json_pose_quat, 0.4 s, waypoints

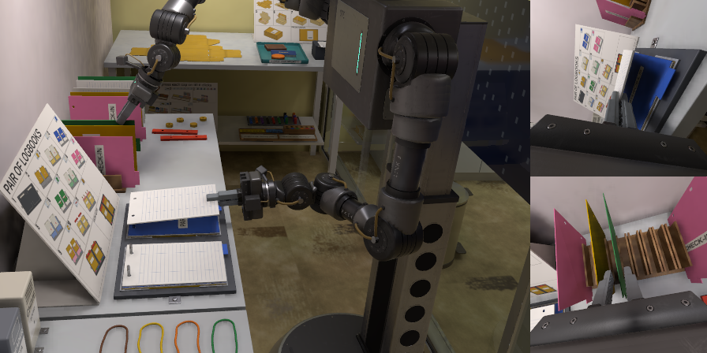R 669 -240 1012, 57 -5 -82, -8 -100 0, 20. L 461 67 915, 100 -5 -8, -8 0 -100, 2. Base. Camera 613 1293 1616, -20 -87 -46, -98 20 5
{"right": {"position": [0.669, -0.240, 1.012], "rotation": [0.014, 0.954, -0.036, 0.298], "gripper": 0.020}, "left": {"position": [0.461, 0.067, 0.915], "rotation": [0.466, -0.506, 0.534, -0.491], "gripper": 0.002}, "base": [0.000, 0.000, 0.000]}

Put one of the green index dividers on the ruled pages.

{"right": {"position": [0.681, -0.240, 0.996], "rotation": [0.014, 0.953, -0.036, 0.299]}, "left": {"position": [0.461, 0.067, 0.907], "rotation": [0.463, -0.505, 0.538, -0.492], "gripper": 0.000}}
